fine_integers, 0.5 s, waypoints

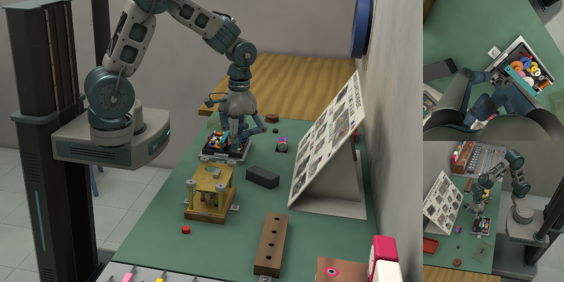R 402 47 61, 0 0 -100, -1 100 0, 17, tips 0 -18 157, -23 0 98, 0 18 157, -21 0 124. Base. Camera 650 -1205 617, -23 89 -40, 97 26 2
40224,4670,6059,225,-31379,49,1680,0,-1809,15730,-2335,0,9843,0,1771,15744,-2110,0,12439,0,0,0

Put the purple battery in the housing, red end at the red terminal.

43217,7660,8821,-5908,-30849,-34,1701,0,-1817,15729,-2341,0,9815,0,1757,15752,-2091,0,12421,1,0,1
